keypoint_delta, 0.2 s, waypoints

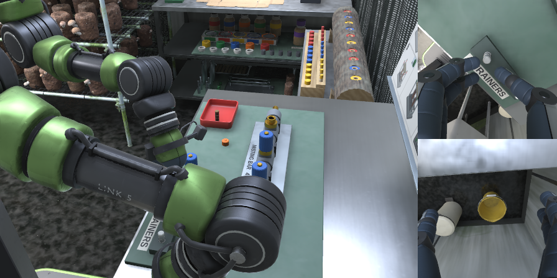R -43 529 294, 0 100 0, 98 0 -21, 126, tips 0 -75 146, 12 74 147, -12 74 147. L -96 541 583, -3 100 5, 52 5 -85, 19, tips 0 18 146, 12 -18 146, -12 -18 146. Base. Camera 617, -2 58 81, 100 4 0

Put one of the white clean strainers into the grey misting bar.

R500500500500500500500500500 L499507501t500500500i500500500m500500500 B500500500
